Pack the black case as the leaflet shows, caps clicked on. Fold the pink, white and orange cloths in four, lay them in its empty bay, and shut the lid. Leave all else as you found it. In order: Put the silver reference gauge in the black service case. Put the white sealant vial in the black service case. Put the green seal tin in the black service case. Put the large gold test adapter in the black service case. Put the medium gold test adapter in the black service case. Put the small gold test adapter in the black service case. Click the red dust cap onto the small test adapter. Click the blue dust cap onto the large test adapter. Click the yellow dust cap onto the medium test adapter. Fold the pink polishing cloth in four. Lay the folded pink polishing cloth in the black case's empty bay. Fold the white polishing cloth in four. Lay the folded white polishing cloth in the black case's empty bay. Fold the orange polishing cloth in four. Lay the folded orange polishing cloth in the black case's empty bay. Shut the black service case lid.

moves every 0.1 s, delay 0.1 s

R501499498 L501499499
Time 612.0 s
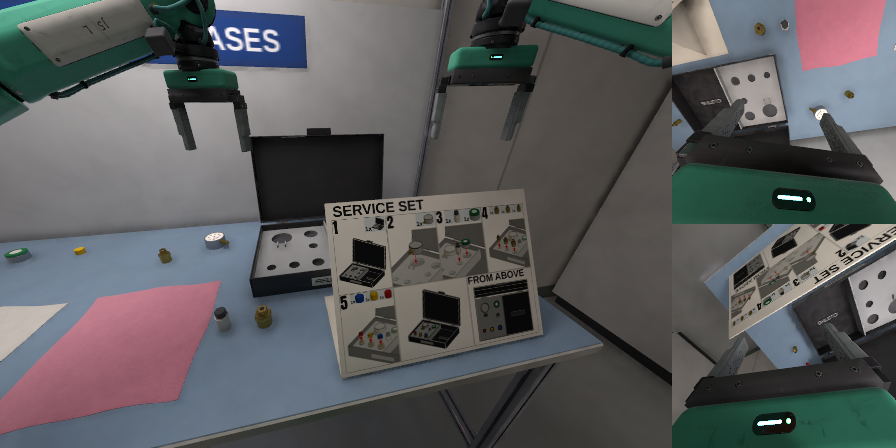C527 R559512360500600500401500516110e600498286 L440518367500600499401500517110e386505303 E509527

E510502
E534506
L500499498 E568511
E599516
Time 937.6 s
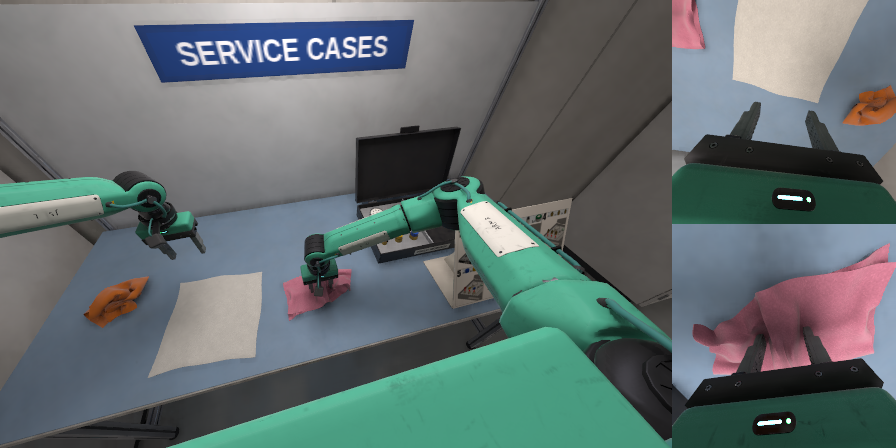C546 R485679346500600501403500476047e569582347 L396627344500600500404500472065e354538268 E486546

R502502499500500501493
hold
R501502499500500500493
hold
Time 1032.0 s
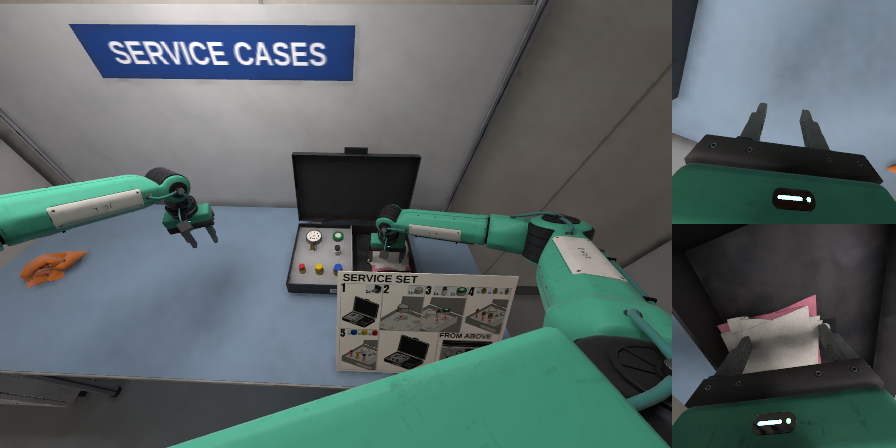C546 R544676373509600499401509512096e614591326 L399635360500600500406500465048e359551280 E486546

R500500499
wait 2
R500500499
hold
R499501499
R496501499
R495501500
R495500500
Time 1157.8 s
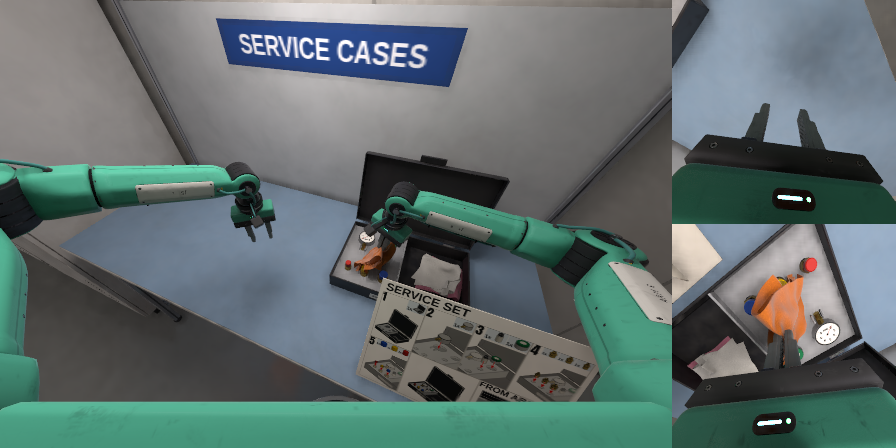C546 R537646364490599509429487569003e622588308 L441635366500600500404500471041e372551310 E500546

R516508493502499501500
R517508492502499501500
R517508492501498501500
R517507492501498502500
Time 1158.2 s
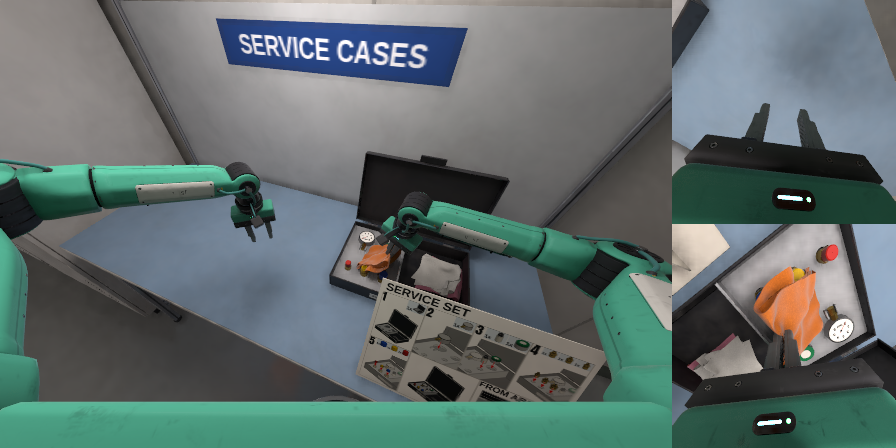C546 R544650361488599511428484567003e629589302 L441635366500600500404500471041e371551310 E500546

R517507492
R517507492501499501500
R517507492501498501500
R517507492501498501500
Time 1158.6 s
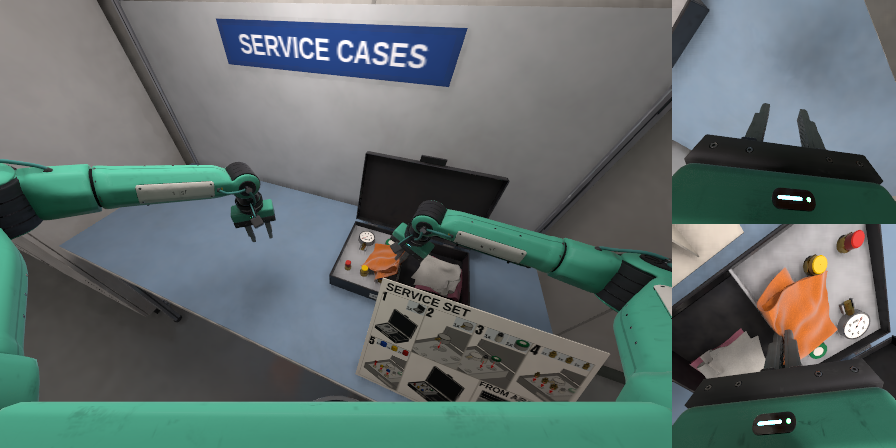C546 R551654358486598512427481565003e635588296 L441635366500600500404500471041e371551310 E500546

R517507492500498500500
R517508493500498500500
R517508493500498500500
R515507493
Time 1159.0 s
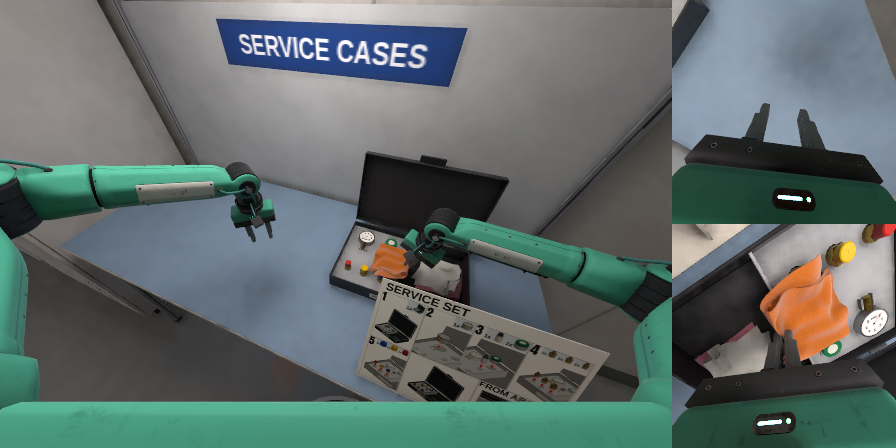C546 R559658355485598512425481563003e639588290 L441635366500600500404500471041e371551310 E500546

R512506493500499500500
R509504495500499500500
R505502497500499500500
R502501498
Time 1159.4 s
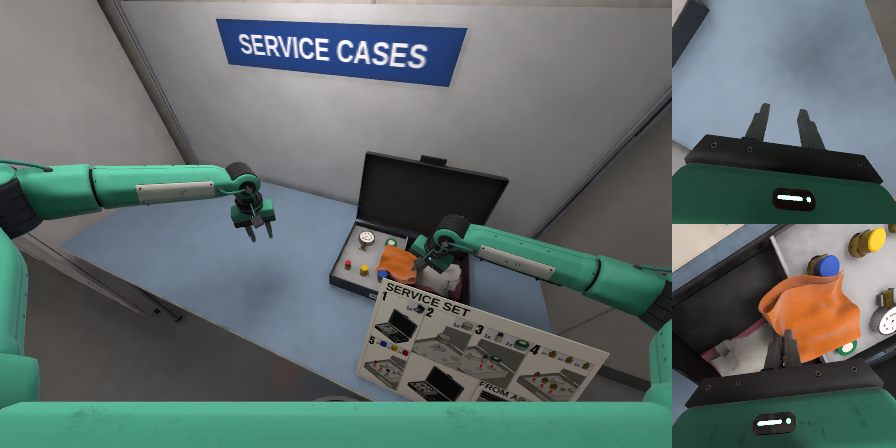C546 R563660353484598512424480561003e641587287 L441635366500600500404500471041e371551310 E500546

hold
R500499499
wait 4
R499499499
hold
hold
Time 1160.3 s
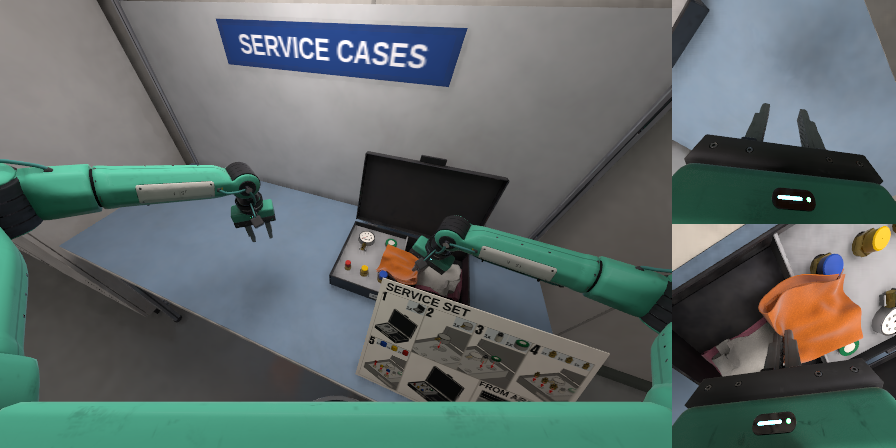C546 R564660353485598512423481561003e642587287 L441635366500600500404500471041e371551310 E500546

hold
R501500498
R502501498
R505503497500499500500
R508505496500498500500
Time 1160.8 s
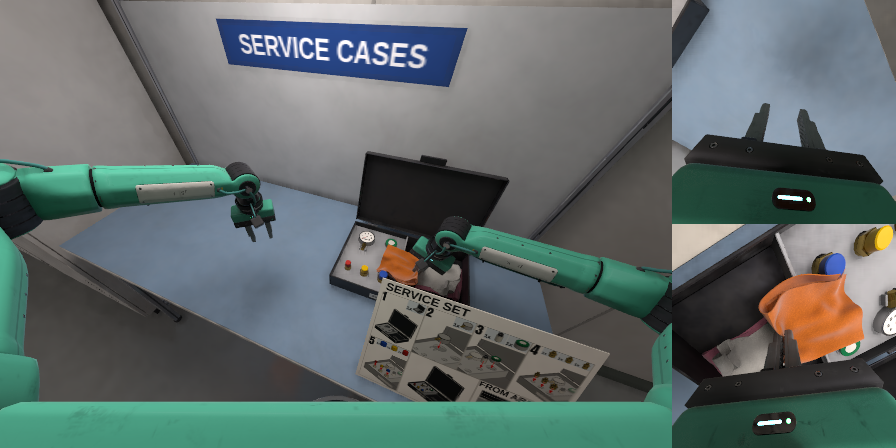C546 R565661353484598512423481561003e642587286 L441635366500600500404500471041e371551310 E500546

R510506495500498500500
R511507495500498500500
R512508494501498500500
R512508494501498500500
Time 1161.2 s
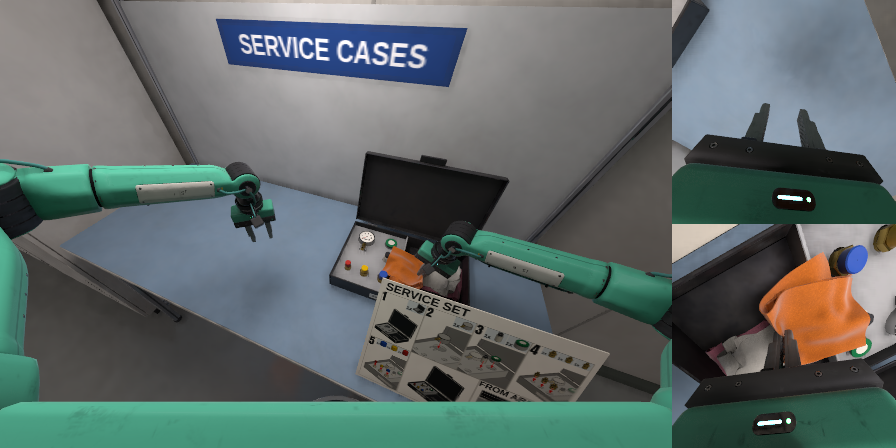C546 R569664351484598511421480558003e644587283 L441635366500600500404500471041e371551310 E500546

R511508494500498500500
R511508494500498501500
R511507494501498501500
R511507494501497501500
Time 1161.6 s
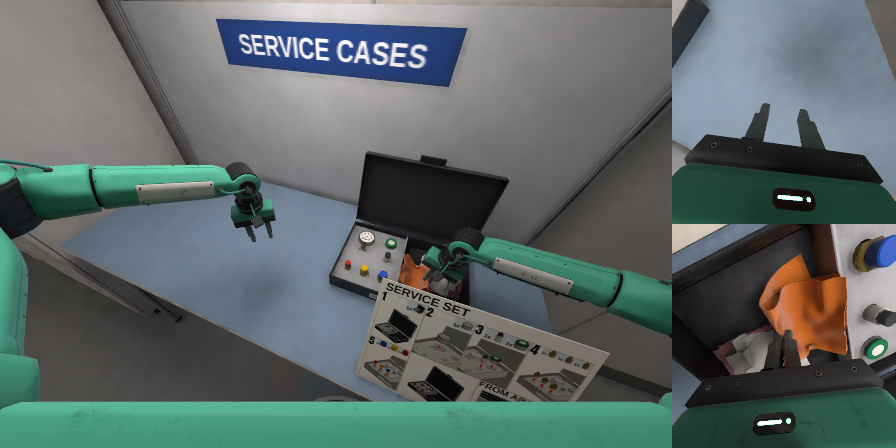C546 R575668349483598512420479556003e646587279 L441635366500600500404500471041e371551310 E500546

R511507494
R512506493500498500500
R512505493500497500500
R512504493500497500500
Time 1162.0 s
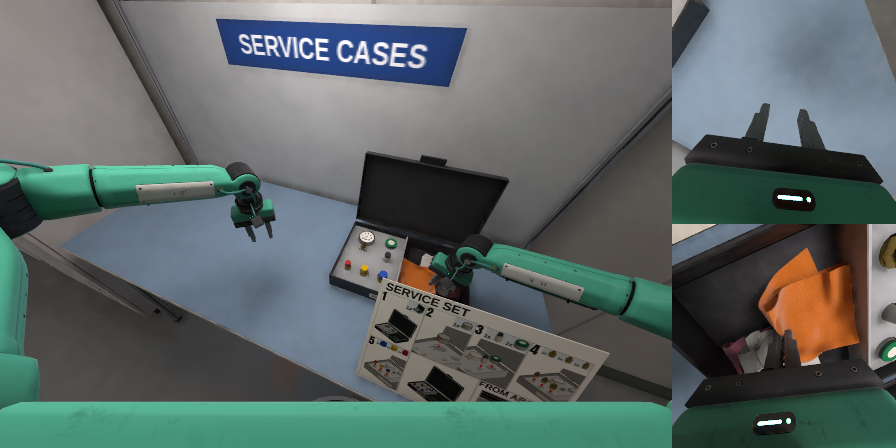C546 R580672346482598511417478552003e649586275 L441635366500600500404500471041e371551310 E500546

R511503493500497500500
R509503494
R507502496500499500500
R505501497500499500500
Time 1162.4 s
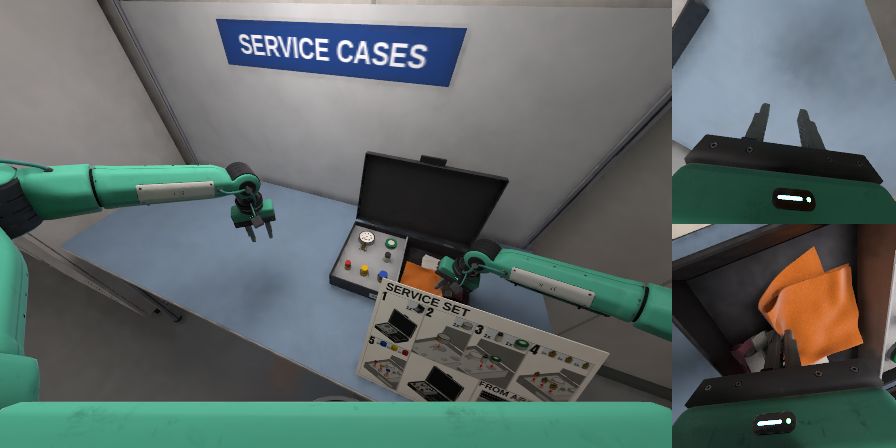C546 R585673344481598511416478549003e650585272 L441635366500600500404500471041e371551310 E500546

hold
hold
hold
R498499500500500500515
R497498500
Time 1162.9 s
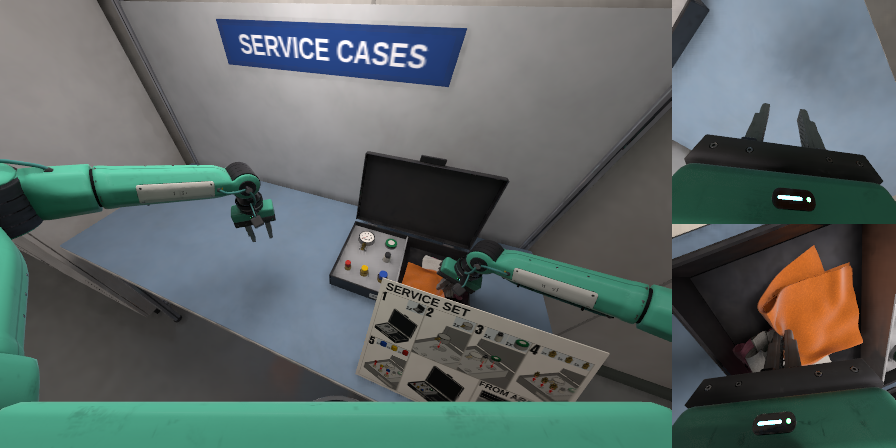C546 R585674344481598511416478549003e651584271 L441635366500600500404500471041e371551310 E500546

R496498501e498499506
R497498501
hold
R499498499
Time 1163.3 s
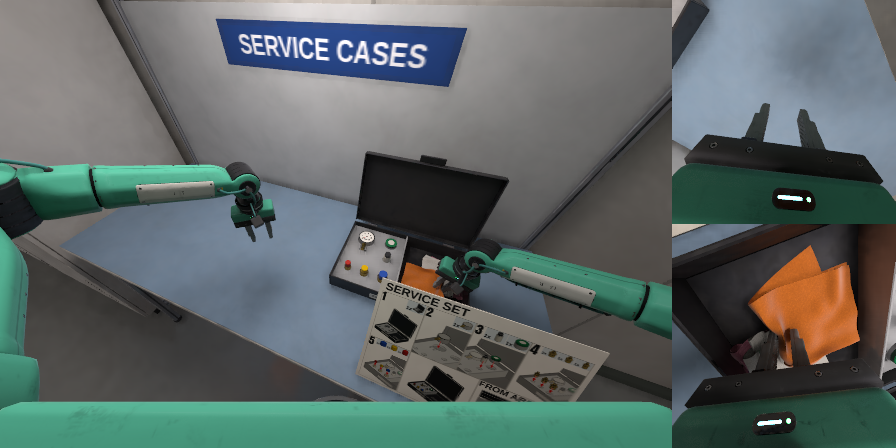C546 R584673345481598511416478549018e650584273 L441635366500600500404500471041e371551310 E500546

R500493499
R501487498
R501483498
R501480498
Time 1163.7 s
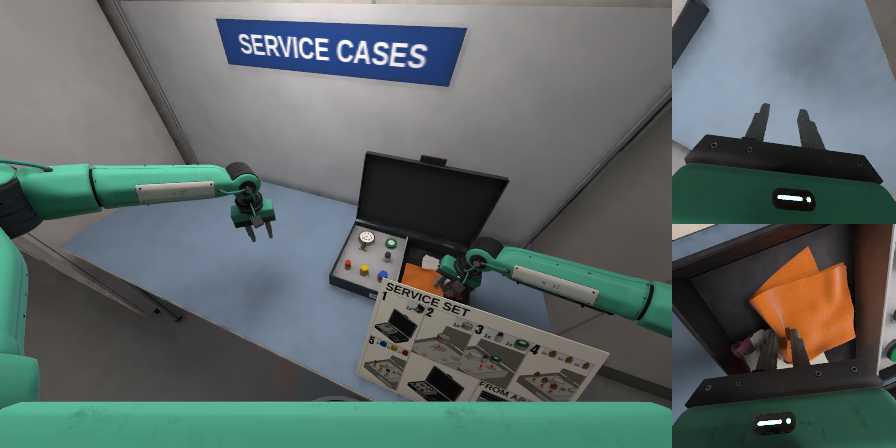C546 R584671344481598511416478549018e651583272 L441635366500600500404500471041e371551310 E500546

R500478499
R499477499
R499482500500499499500
R499487502499498498500
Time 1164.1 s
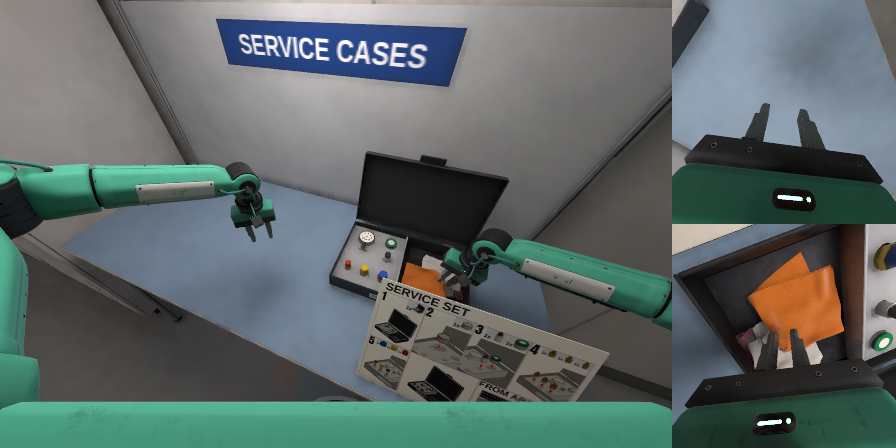C546 R585660344481598511415478549018e653579270 L441635366500600500404500471041e371551310 E500546

R497484504498497496500
R495478506497496494500
R491476508497494493500
R488476510496494492500
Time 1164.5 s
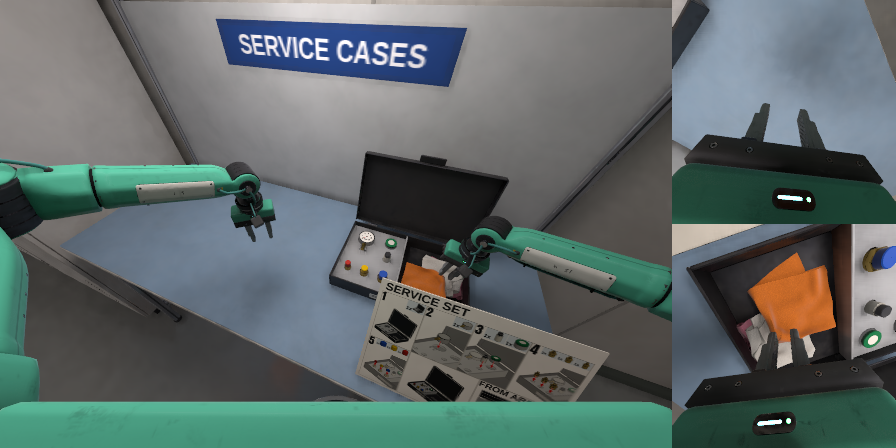C546 R583653347487599507412486545018e650578276 L441635366500600500404500471041e371551310 E500546

R486478510496494492500
R486481509497495493500
R490486506498496495500
R494491503499498497500
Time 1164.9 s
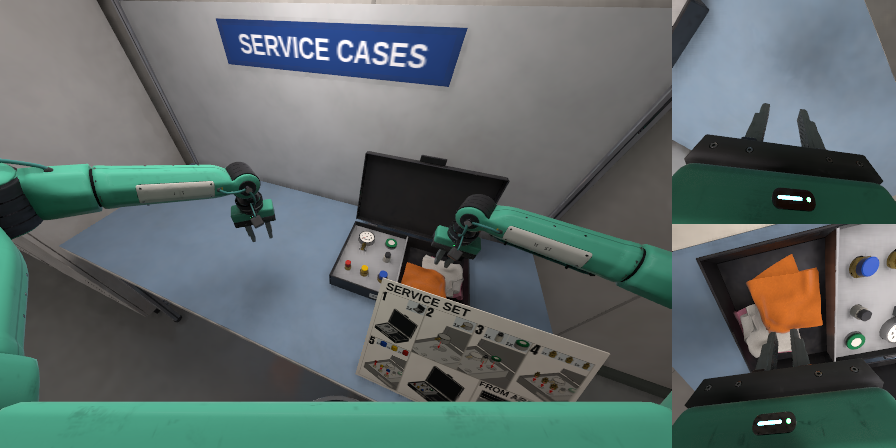C546 R578645351497600501408497538018e646578284 L441635366500600500404500471041e371551310 E500546

R497495501499499498500
hold
hold
hold
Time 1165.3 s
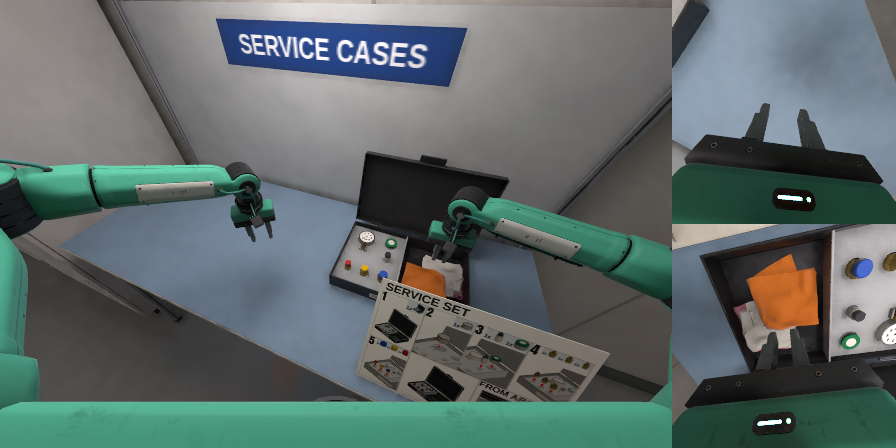C546 R577643352500600500407500536018e644578288 L441635366500600500404500471041e371551310 E500546

Re500493503
Re500483506
Re500481506
Re499482506
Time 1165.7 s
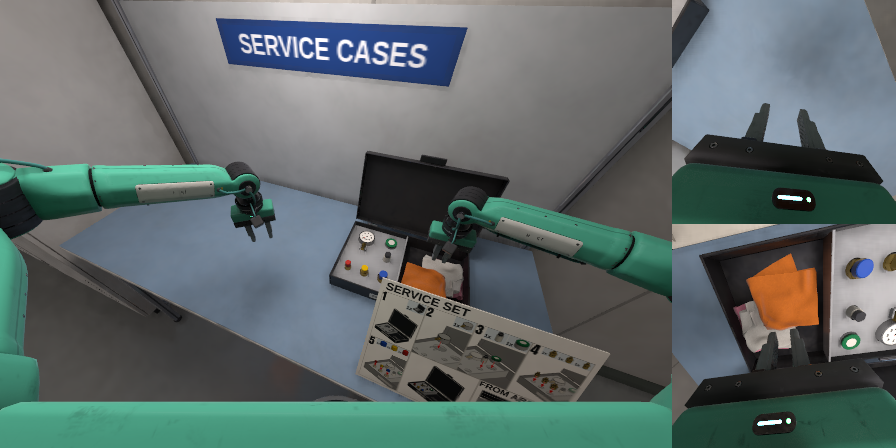C546 R577643352500600500407500536018e644574289 L441635366500600500404500471041e371551310 E500546

Re498480507
Re497479508
Re497478508
Re497479507
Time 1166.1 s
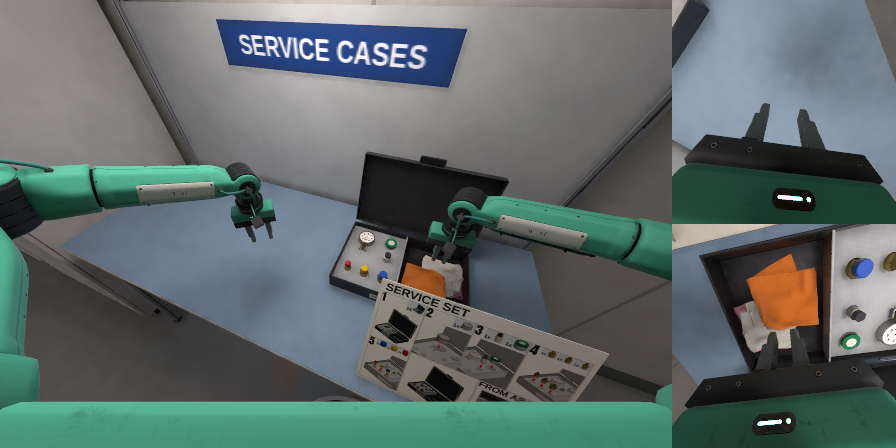C546 R577643352500600500407500536018e643563292 L441636366500600500404500471041e371552310 E500546

hold
hold
hold
hold
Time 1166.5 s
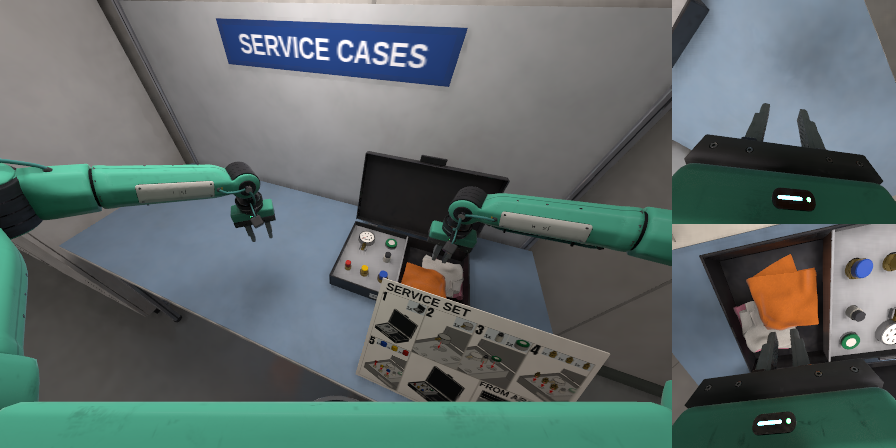C546 R577643352500600500407500536018e643560292 L441635366500600500404500471041e371551310 E500546

R498501497499500500500
R496504494498500501495
R493508488496500502500
R490512483493500503491
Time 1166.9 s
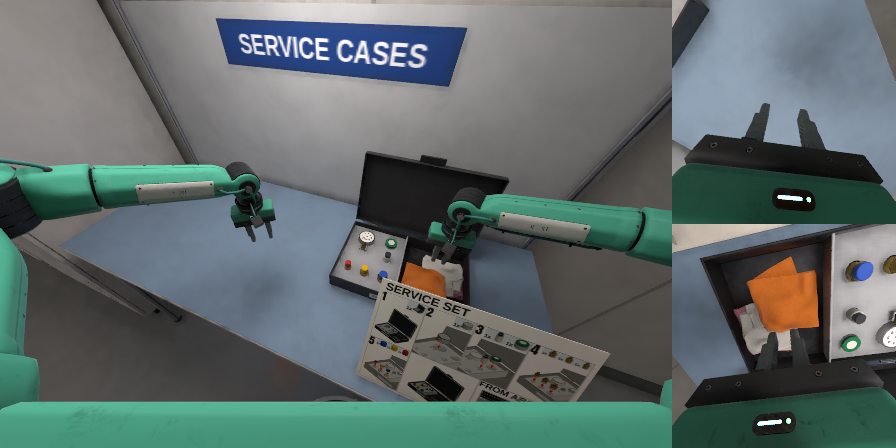C546 R576644351500600498407500536018e643560293 L441635366500600500404500471041e371551310 E500546

R487516479491500504500
R485517477490500504500
R485519477490500504500e493508509
R487520478490500504491
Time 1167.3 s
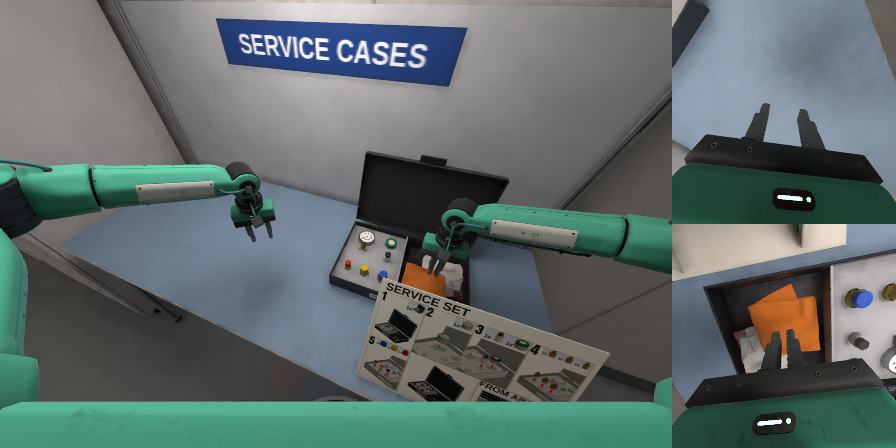C546 R570652341494598483407500536009e641565295 L441635366500600500404500471041e371551310 E500546

R488522481492501503500
R491525484495501502500
R493527487497500502500
R495528491
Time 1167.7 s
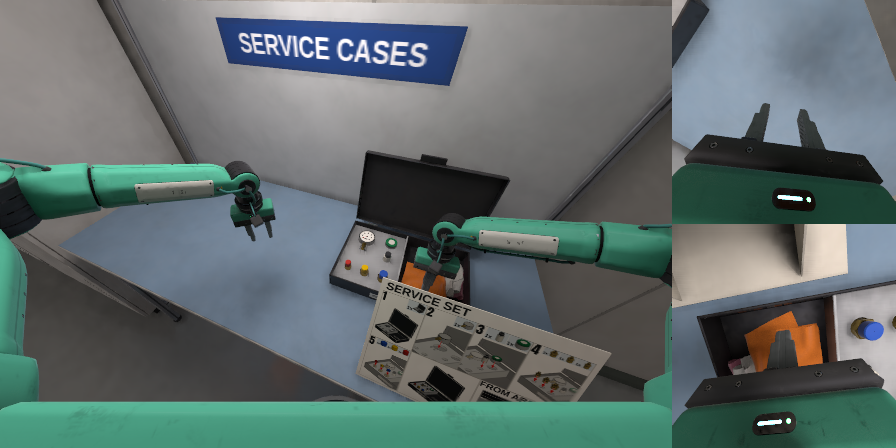C546 R565662334490596473407500536000e638570298 L441635366500600500404500471041e371551310 E500546

R498526494
R498523495
R498516497
R499509498
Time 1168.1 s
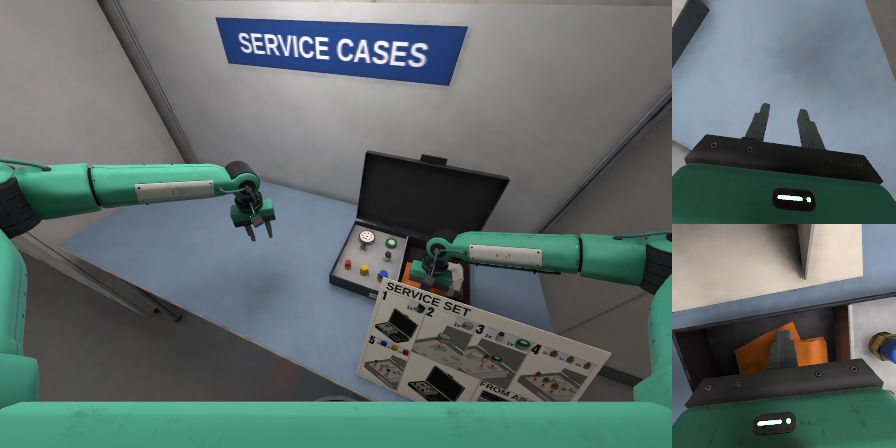C546 R564673331489595472407500536000e636576299 L441635366500600500404500471041e371551310 E500546

R500503498
hold
R500499499
hold
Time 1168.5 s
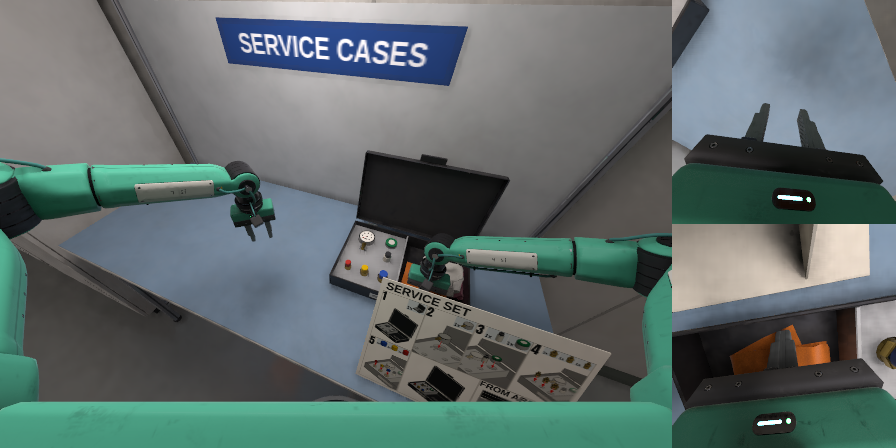C546 R564675331489596473407500536000e636576299 L441635366500600500404500471041e371551310 E500546

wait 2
R500500499
hold
R499500498
R499500499
R500500499
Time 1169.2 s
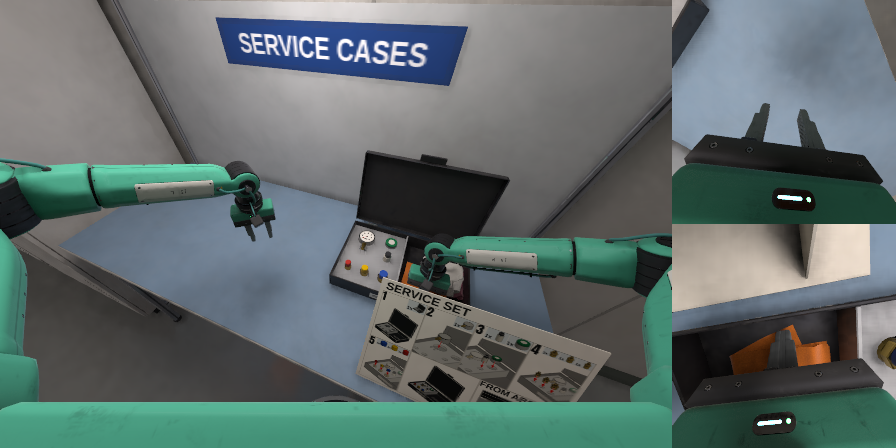C546 R564675331489596473407500536000e636576299 L441635366500600500404500471041e371551310 E500546

R500500499
hold
hold
R500500499
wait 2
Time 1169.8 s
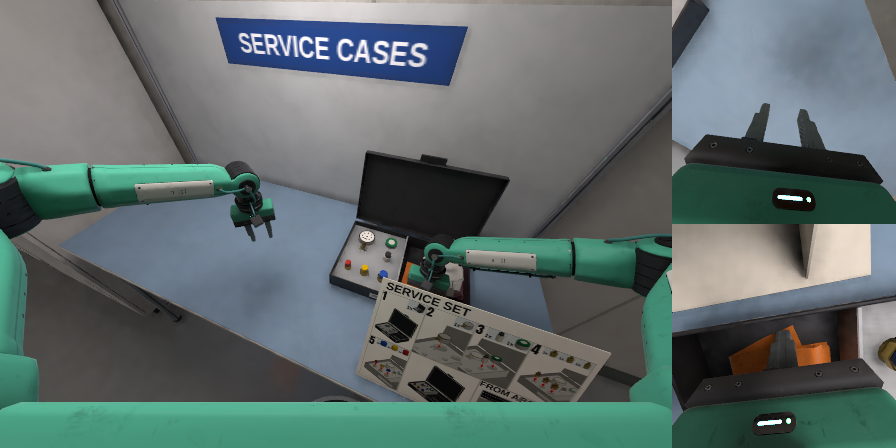C546 R564676331489596473407500536000e636576299 L441635366500600500404500471041e371551310 E500546

R499500498
hold
R498500500
R497500501
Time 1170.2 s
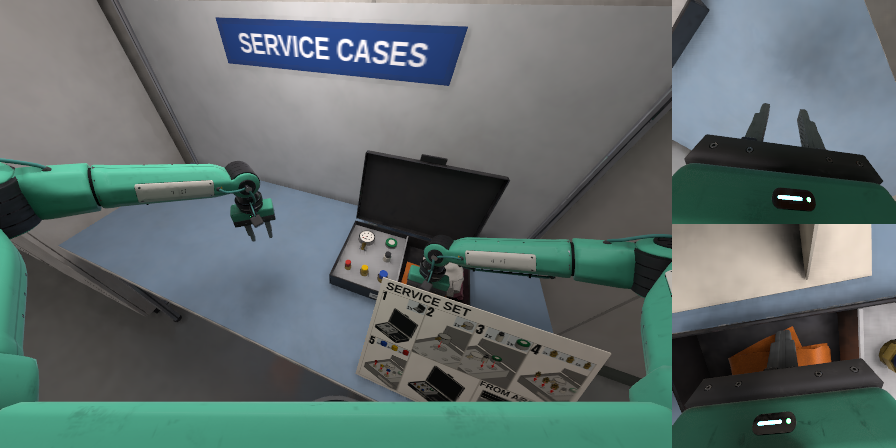C546 R564676331489596473407500536000e636577299 L441635366500600500404500471041e371551310 E500546

R496500501
R495499501
R495500501
R496500501
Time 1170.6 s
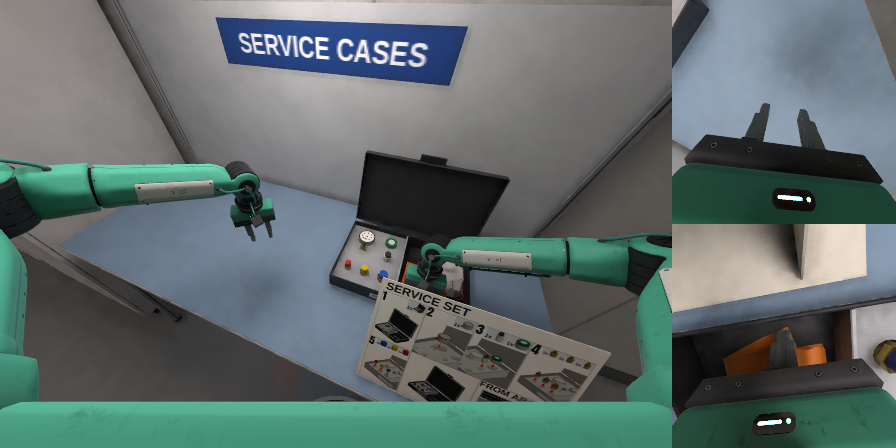C546 R562676332489596473407500536000e635577300 L441635366500600500404500471041e371551310 E500546

R496500501
R496500500
R495500500
R495500501
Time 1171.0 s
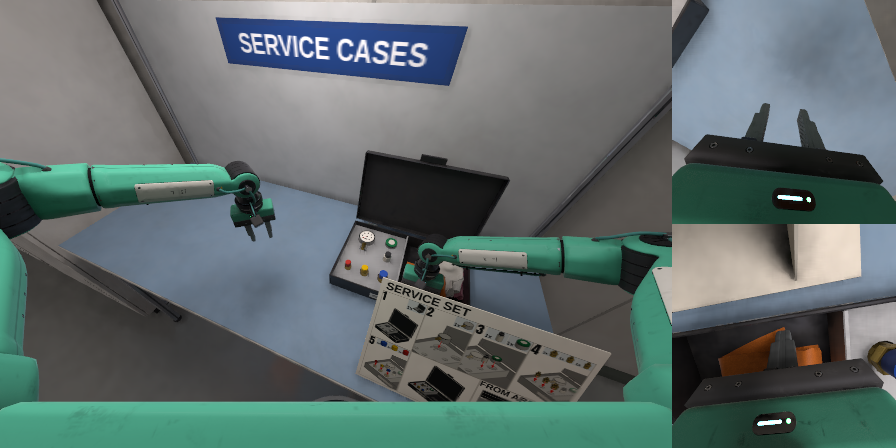C546 R560677332489596473407500536000e633578302 L441635366500600500404500471041e371551310 E500546

R496500501
R496500501
R496500501
R496500500
